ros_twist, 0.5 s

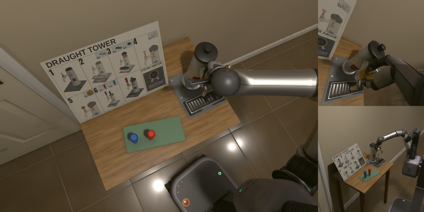R 499 -101 1025, 0 1 -100, 64 -77 -1, 26, tips 12 20 104, 20 58 105, 5 58 105, -8 34 49. Base. Camera 371 255 1668, 21 -24 -95, -60 -80 7

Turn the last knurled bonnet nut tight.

twist: {linear: {x: 0.000, y: 0.000, z: 0.001}, angular: {x: 0.01, y: 0.01, z: 1.42}}
gripper: {position: 0.038}
thumb: {thumb_x: -0.002, thumb_y: -0.026, thumb_z: 0.002}
index: {index_x: 0.000, index_y: 0.020, index_z: 0.002}
middle: {middle_x: 0.001, middle_y: 0.023, middle_z: 0.002}
ring: {ring_x: 0.000, ring_y: 0.000, ring_z: 0.007}
cmd_vel: {linear: {x: 0.000, y: 0.000}, angular: {z: 0.000}}
